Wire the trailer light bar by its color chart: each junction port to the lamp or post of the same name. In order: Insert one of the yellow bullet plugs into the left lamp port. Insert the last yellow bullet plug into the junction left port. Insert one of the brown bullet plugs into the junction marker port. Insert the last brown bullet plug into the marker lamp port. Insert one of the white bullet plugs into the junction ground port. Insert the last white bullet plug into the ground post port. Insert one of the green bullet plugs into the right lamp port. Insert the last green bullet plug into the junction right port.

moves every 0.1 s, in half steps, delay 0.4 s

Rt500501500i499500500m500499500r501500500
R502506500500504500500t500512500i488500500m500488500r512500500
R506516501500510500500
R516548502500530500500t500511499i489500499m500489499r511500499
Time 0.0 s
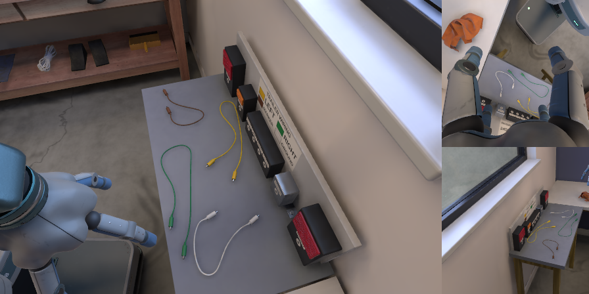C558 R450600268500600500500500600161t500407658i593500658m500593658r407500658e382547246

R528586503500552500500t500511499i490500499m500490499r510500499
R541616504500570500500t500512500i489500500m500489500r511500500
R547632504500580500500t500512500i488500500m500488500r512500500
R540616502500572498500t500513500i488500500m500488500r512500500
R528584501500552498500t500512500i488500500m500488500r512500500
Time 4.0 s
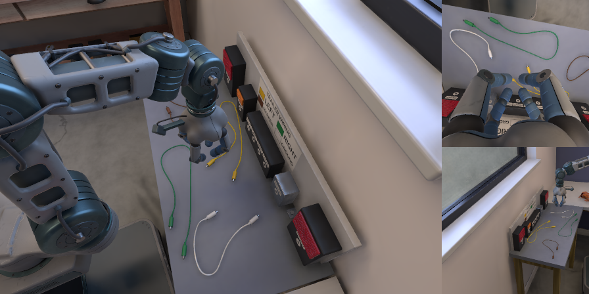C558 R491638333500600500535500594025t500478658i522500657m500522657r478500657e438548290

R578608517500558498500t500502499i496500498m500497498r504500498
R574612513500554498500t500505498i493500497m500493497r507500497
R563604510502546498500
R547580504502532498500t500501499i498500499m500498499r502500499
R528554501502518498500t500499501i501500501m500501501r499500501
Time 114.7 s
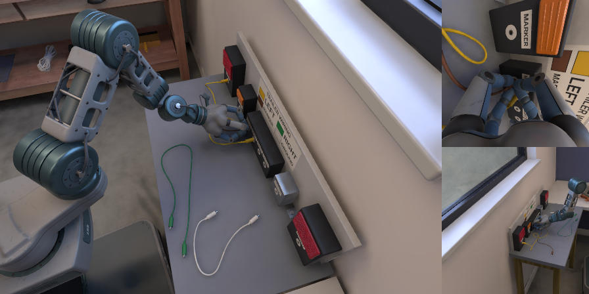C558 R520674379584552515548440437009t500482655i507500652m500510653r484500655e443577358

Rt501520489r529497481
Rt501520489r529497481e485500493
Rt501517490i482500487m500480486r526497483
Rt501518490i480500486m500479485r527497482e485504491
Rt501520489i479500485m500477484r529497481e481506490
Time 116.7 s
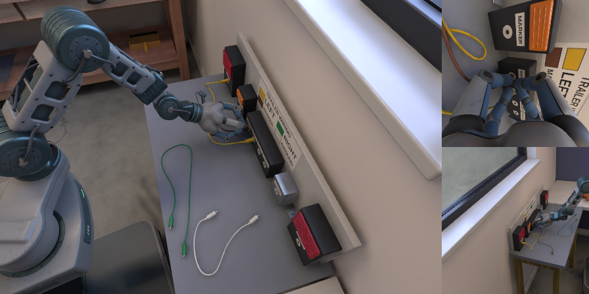C558 R516669378584552513548440436014t500480656i510500653m500513654r482500656e430574355

R401498578506560548500m500503502
R397500580513564549500m500502501
R397502578518564546500
R395506576524562546500i501500500m500501500
R394512574530562543500e499532516
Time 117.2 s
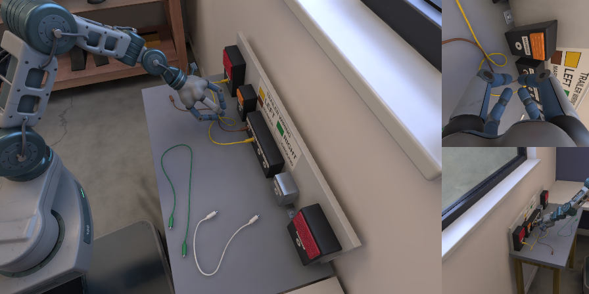C558 R495663389567574488538453421023t500478657i520500657m500520657r478500657e414569361

R394520572534562539500e492526501
R401530563533556531500
R412538552530550525500
R431540537526536520500
R452538523517522512500
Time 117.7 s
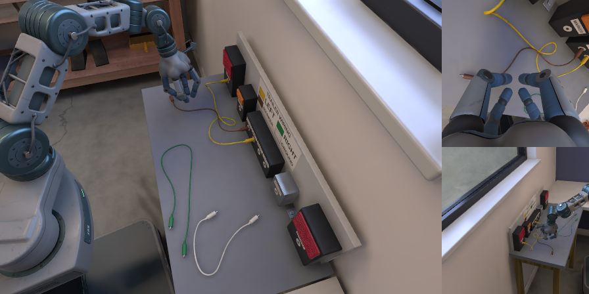C558 R466665410521596482499481402025t500478657i522500657m500522657r478500657e412578370

R473530509511512507500
R488522501
hold
R500504500500500500500
hold
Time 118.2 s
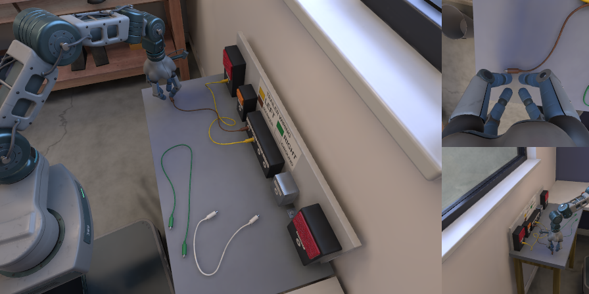C558 R447675421501600499467499405026t500478657i522500657m500522657r478500657e409581367

hold
hold
R513504507m500499500
R523508512t500503499i495500498m500495498r505500498
R523516512t500504500i496500500m500496500r504500500
R515520509t500502499i497500499m500497499r503500499
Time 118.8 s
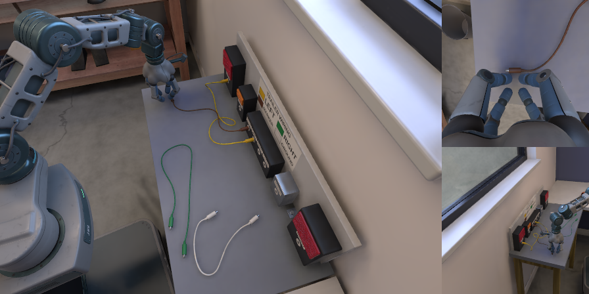C558 R446677421500600500466500406026t500478657i522500657m500522657r478500657e409582367

R506522503t500502501i499500501m500499501r501500501
R504520502t500502499i498500499m500498499r502500499
R502516500t500501501i499500501m500500501r500500501
R500510500t500502499i497500499m500496499r503500499
R498504500500492500500t500504498i494500497m500493497r506500497
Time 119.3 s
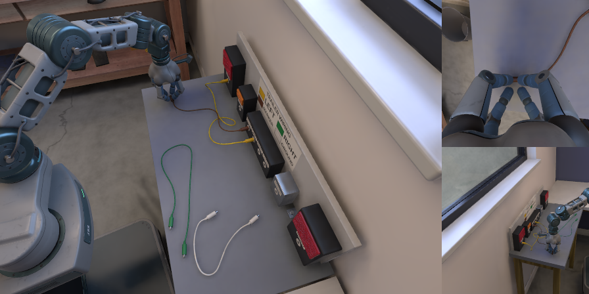C558 R450680423500600500467500406019t500481657i519500657m500519657r481500657e412586369

R496504498500480500500
R492504499500456500500r505500498
R488502497500432500500t500502499
R486502497500414500500i496500499e492496501
R487504495500406500500m500497499e492498499
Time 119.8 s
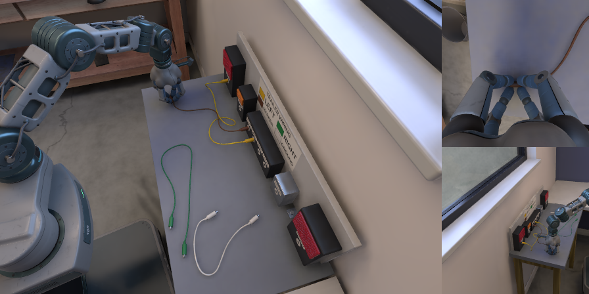C558 R450683423500600500468500405015t500483657i517500656m500517657r483500656e413587370

R486504495500404500500
R487504493498406500500
R489506491498406500500
R491506489500406500500
R493504485500406502500
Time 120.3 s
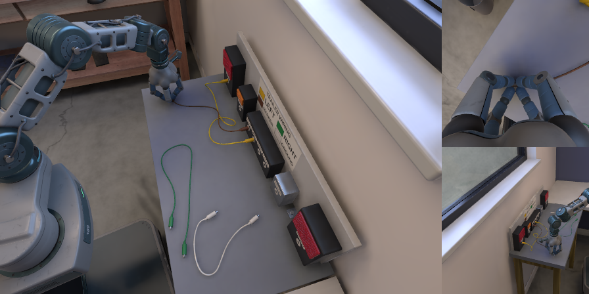C558 R448683423500600501530500405011t500484656i514500655m500514655r486500655e412585369

R494506480498406502500e501490494
R500506476498406500500e499492492
R505504471498402500500e503490490
R513506463498398500500
R518506456498396500500
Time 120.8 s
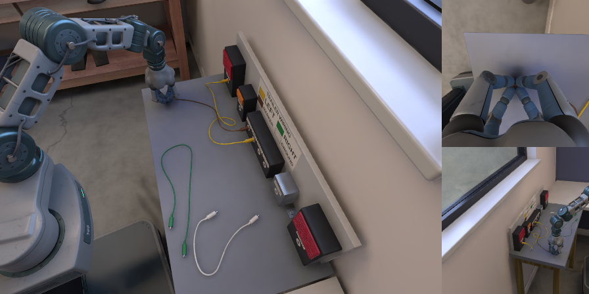C558 R446683421500600501592500462011t500484656i514500655m500514655r486500655e411581368

R523506450498394500500
R531506443498396500500
R538506438498404500500
R544506436498416500500i498499499r501499500e528486473
R548506433498438500500e527490471
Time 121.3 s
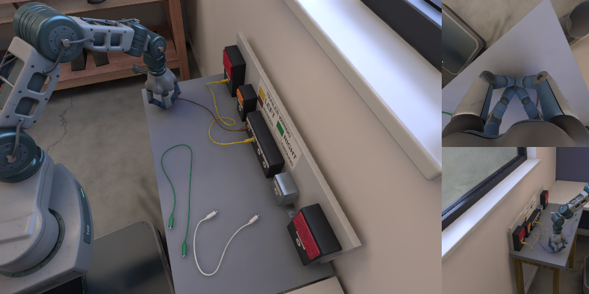C558 R448683413500600501586499550011t500484656i514500655m500514655r486500655e412577365

R552506433498458500500e529492471
R556506433498476500500
R558506430498492500500i497499499r501499500
R558506430498506500500i497499499r501499500
R558506430498516500500i497499499r501499500
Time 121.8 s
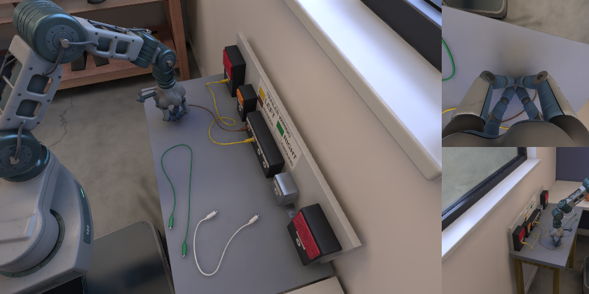C558 R458683398500600501523499597011t500484656i515500655m500514655r486500655e419572357

R556506429498524500500i497499499r501499499
R551506425500530500500i497499499r501499499
R545506423500534500500i497499499r501499500
R539506420498538500500i497499499r501499500
R528506417498540500500i497499499r501499500
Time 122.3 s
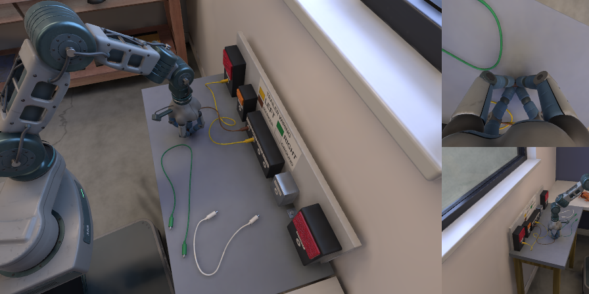C558 R471683383500600501516499599011t500484656i515500655m500514655r486500655e428570350

R522506414498542500500i497499499r501498500e513498463
R514506412498542502500i497498499r501498500e508496461
R508506413498540500500t500502499i497498498m500498499r501498499e508492461
R504506415500536500500i497498498r501498499e506490459
R501506424500530502500i497498499r501498500e505494463
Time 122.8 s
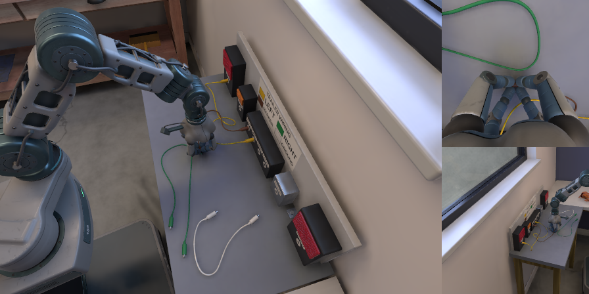C558 R483683362500600501547499588011t500485656i515500655m500514655r486500655e435568340

R499506448498520502500i497498499r501498500
R499506472498512500500i497498499r501498500
R499506488i497498499r501498499
R497506492i497498499r502498499
Ri497498499r502498500
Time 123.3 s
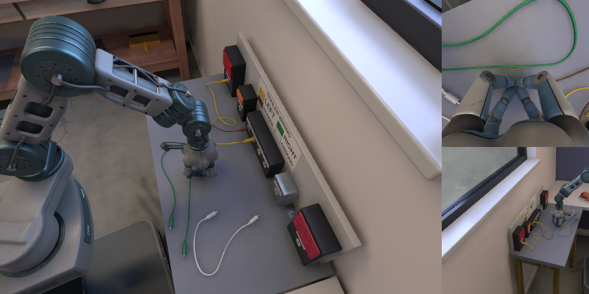C558 R485683340500600501574499568011t500485655i515500655m500515655r486500655e436566330

Ri497498499r501498500
Ri497498499r502498500
Ri497498499r502498499
Ri497498499r502498499
R498500500t500501500i499499500m500499500r501499500
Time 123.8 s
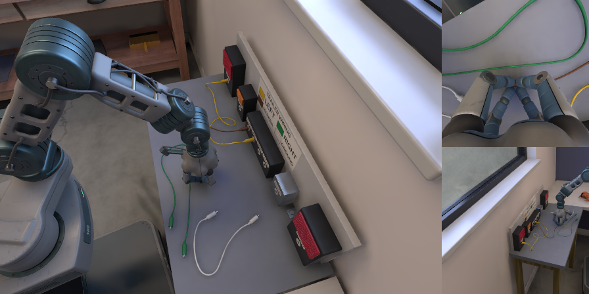C558 R485683337501600501577499564011t500485655i514500655m500514655r486500655e436565328

R498492500t500499500i500500499m500501500r500500501
R498480500500502502500t500497500i502500500m500502500r498500500
R500468500500504500500t500495500i505500500m500505500r495500500
R502464502502512500500t500494501i507500501m500507501r493500500
R504468504506526499500t500495502i507500502m500507502r493500502
R507478505512546497500t500496502i505500502r495500502
R507488507516566495500t500497501i504500501m500503501r496500501
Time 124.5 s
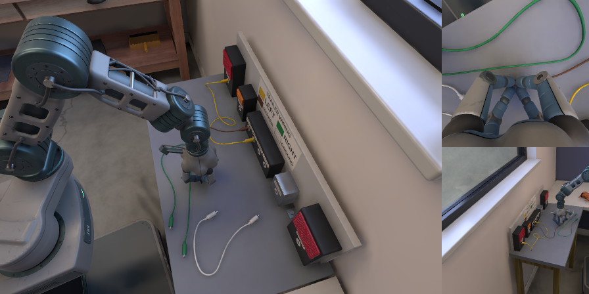C558 R485681337500600500577500563012t500484655i514500655m500515655r485500656e435564328

R507494509517580490500m500502501
R507496511519586488500
R505496510517588484500
R503498510512590483500m500501500
R501498510510590481500
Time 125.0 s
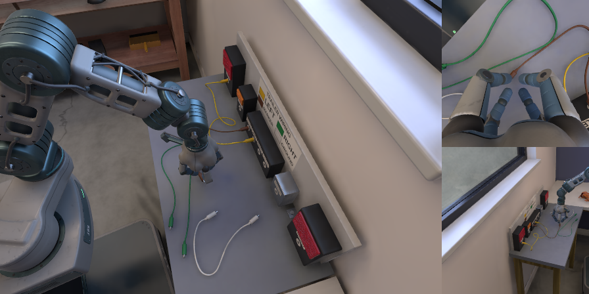C558 R486674338504600507594494534027t500477657i523500657m500523657r477500657e431560325

R499498510506588479500e452502529
R497498512502588478500
R495498514498590476500
R498500516494590478500
R498500518490590479500
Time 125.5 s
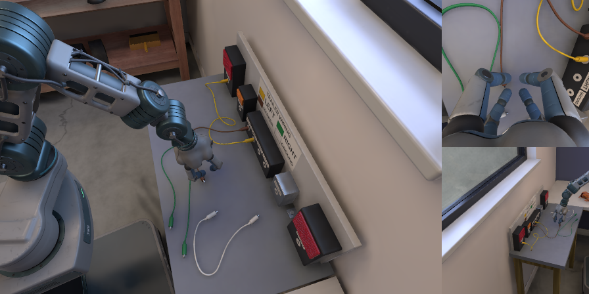C558 R488673341526596508586481453030t500476657i524500657m500524658r476500657e422558327

R496498520486590481500
R496498522482588484500
R498500522481588486500
R498502522479590488500
R496506520481580492500
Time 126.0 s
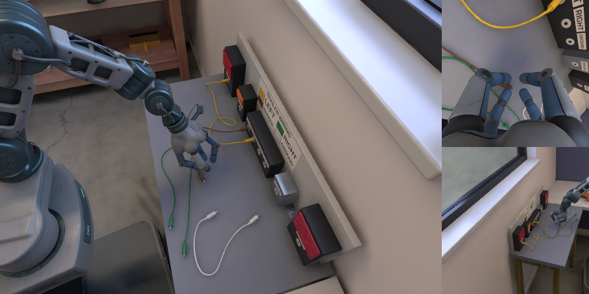C558 R488673344540589477518467407030t500476657i524500657m500525658r476500657e416563341

R497508514486560497500
R497508508488548501500
R494510505490540501500
R492516499492530501500
R489516491496520502500
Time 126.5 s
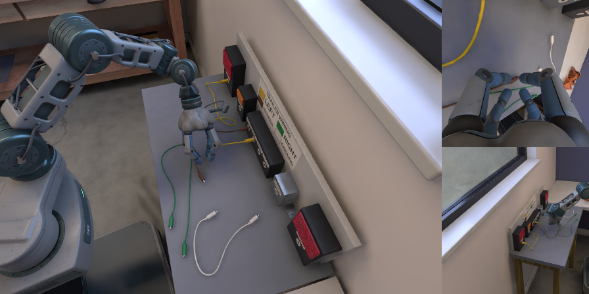C558 R487672348519578441449456426030t500476657i524500657m500525658r476500657e430584363

R491514489498510502500e512504495
R495510490e502494496
R498504496e500488496
hold
hold
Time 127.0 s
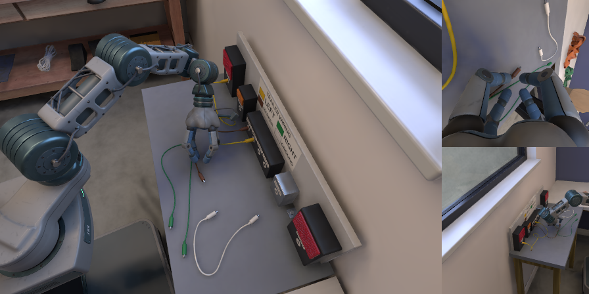C558 R484675349494572431425451455030t500476657i524500657m500525658r476500657e444597368

R500500500
hold
hold
R500502478492464499500e458458500
R500508456486428497500
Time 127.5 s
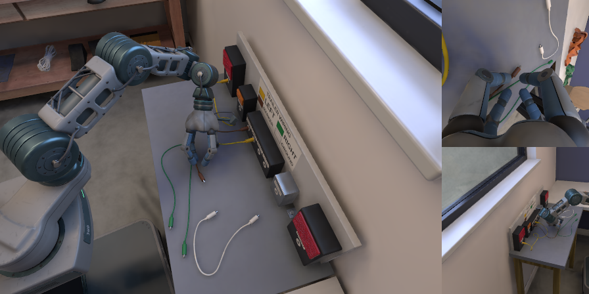C558 R484676348493572431425451456030t500476657i524500657m500525658r476500657e444595367

R490514455486420497500
R494520460488430497500
R500522474492454497500
R497518490498478498500
R498512498
R500506498
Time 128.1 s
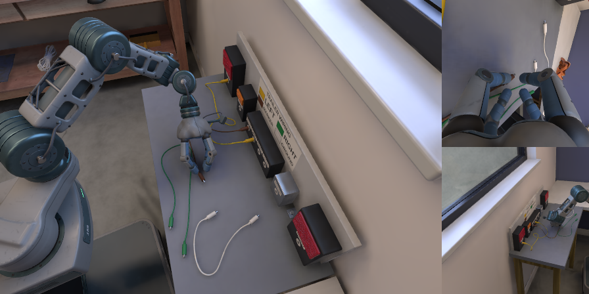C558 R484677340522566428446447435030t500476657i524500657m500525658r476500657e433586367

hold
Rt500499501r499500501
hold
Rt500498501r498500501
Rt500502501i498500501m500496500r502500501
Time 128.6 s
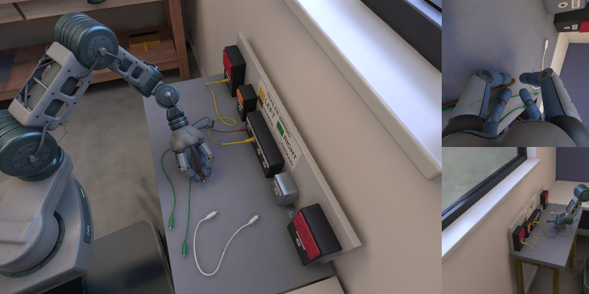C558 R484681337538563433460445426029t500477657i524500657m500525658r477500657e428584367

Rt500504501i496500501m500495500r504500501
R500504500t500505500i496500500m500495500
Ri495500500m500496500r504500500
Rt500502498i496500498m500497498r503500498
R500502500
R500502500t500502499
R500502500m500499500
hold
